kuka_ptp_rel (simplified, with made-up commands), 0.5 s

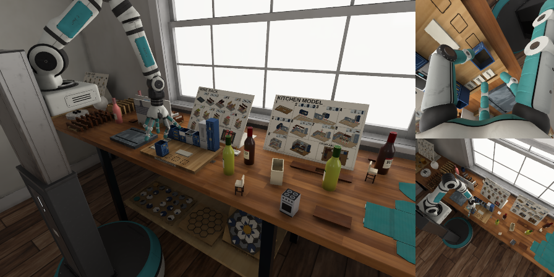R joints 32 41 126 -11 19 -111, 362 -205 138, -12 0 -99, 0 100 0, 70, tips 0 -43 147, 111 -35 131, 25 35 146, -25 35 147, -113 -36 129. Torso joints 867. Base. Camera -323 -1030 614, 71 54 -45, 58 -81 -6

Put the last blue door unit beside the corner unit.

PTP_REL {A1 0.06, A2 7.15, A3 -2.86, A4 -3.09, A5 -4.17, A6 3.16}
GRIP(67.5)
SET_thumb({thumb_x 0.0, thumb_y 2.1, thumb_z 0.0})
SET_index({index_x -1.2, index_y 0.0, index_z 1.3})
SET_middle({middle_x -1.7, middle_y -0.7, middle_z 0.1})
SET_ring({ring_x 1.1, ring_y -1.0, ring_z 0.1})
